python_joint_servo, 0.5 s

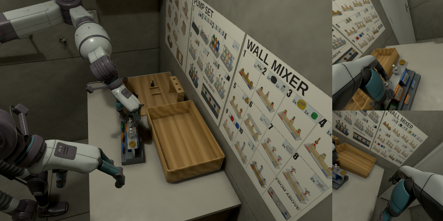R joints 61 60 -17 125 60 -99 38, 613 -354 1210, 1 0 -100, 100 0 1, 119, tips 21 -14 152, 30 130 154, 6 130 154. L joints 115 39 -107 110 63 -50 52, 694 14 1035, -3 -1 -100, -85 53 2, 17, tips 23 -33 153, 23 -85 154, 9 -56 78. Torso joints 514. Camera 765 -637 1711, 10 72 -69, 99 -11 2
right.servo_j([1.070, 1.055, -0.290, 2.175, 1.055, -1.727, 0.667])
right.gripper.move(0.119)
right.move_thumb(0.021, -0.014, 0.152)
right.move_index(0.030, 0.130, 0.154)
right.move_middle(0.006, 0.130, 0.154)
left.servo_j([2.003, 0.685, -1.861, 1.927, 1.106, -0.866, 0.899])
left.gripper.move(0.017)
left.move_thumb(0.023, -0.033, 0.153)
left.move_index(0.023, -0.085, 0.154)
left.move_middle(0.009, -0.056, 0.078)
torso.move(0.514)

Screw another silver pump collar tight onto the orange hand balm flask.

right.servo_j([1.067, 1.054, -0.292, 2.174, 1.053, -1.726, 0.667])
right.move_middle(0.006, 0.130, 0.155)
left.servo_j([1.876, 0.513, -1.708, 1.918, 0.914, -1.611, 1.852])
left.gripper.move(0.018)
left.move_thumb(0.022, -0.032, 0.153)
left.move_index(0.022, -0.087, 0.154)
left.move_middle(0.009, -0.055, 0.088)
torso.move(0.515)
